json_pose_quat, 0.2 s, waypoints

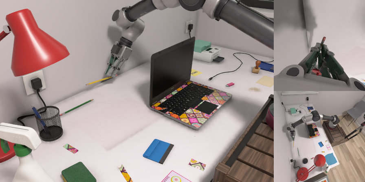R 1031 -17 833, 18 49 -85, -98 16 -12, 5. Camera 250 705 1315, 57 -67 -48, -76 -65 1
{"arm": {"position": [1.031, -0.017, 0.833], "rotation": [0.239, -0.636, 0.722, 0.129], "gripper": 0.005}}

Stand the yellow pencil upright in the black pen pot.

{"arm": {"position": [1.005, 0.002, 0.884], "rotation": [0.241, -0.545, 0.783, 0.178], "gripper": 0.000}}
